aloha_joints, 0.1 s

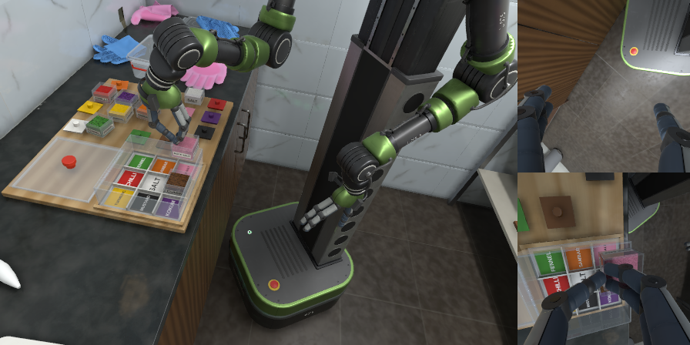R joints -31 12 102 -25 -99 -125, 482 -6 996, -17 11 -98, -83 52 20, 0, tips 0 -5 145, 12 8 146, -12 8 146. L joints 2 -50 111 -1 -80 -1, 122 222 787, 38 0 -93, -93 0 -38, 126, tips 0 75 145, 12 -74 147, -12 -74 147. Torso joints 745. Base. Camera 597 633 1537, -35 -61 -71, -91 39 12
[0.030, -0.865, 1.944, -0.010, -1.391, -0.026, 1.00, 0.000, 0.075, 0.145, 0.012, -0.074, 0.147, -0.012, -0.074, 0.147, -0.537, 0.207, 1.773, -0.438, -1.721, -2.173, 0.00, 0.000, -0.005, 0.145, 0.012, 0.008, 0.146, -0.012, 0.008, 0.146, 0.745, 0.000, 0.000, 0.000]

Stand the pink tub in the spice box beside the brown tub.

[0.029, -0.865, 1.944, -0.010, -1.391, -0.024, 1.00, 0.000, 0.075, 0.145, 0.012, -0.074, 0.147, -0.012, -0.074, 0.147, -0.535, 0.185, 1.699, -0.433, -1.635, -2.134, 0.00, 0.000, 0.009, 0.138, 0.012, -0.004, 0.140, -0.012, -0.005, 0.140, 0.745, 0.000, 0.000, 0.000]
